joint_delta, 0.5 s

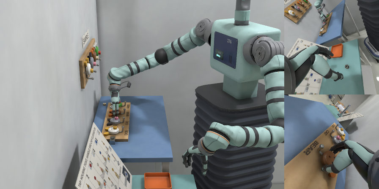R joints 34 46 -33 57 117 -74 -57, 493 -339 869, 1 0 -100, 37 93 0, 44, tips 13 8 104, 21 64 105, 5 65 104. L joints 9 38 9 92 107 -110 -31, 391 368 934, 0 0 -100, -37 93 0, 61, tips 13 -2 105, 20 -76 106, 6 -76 106. Torso joints 371. Base. Camera 919 1298 1639, -31 -88 -37, -94 33 -1

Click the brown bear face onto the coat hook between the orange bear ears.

R493519499538499496528485t504541486i497479495m500481494 L498501501504502500502499t500500500i500501500m500500500 B500500500
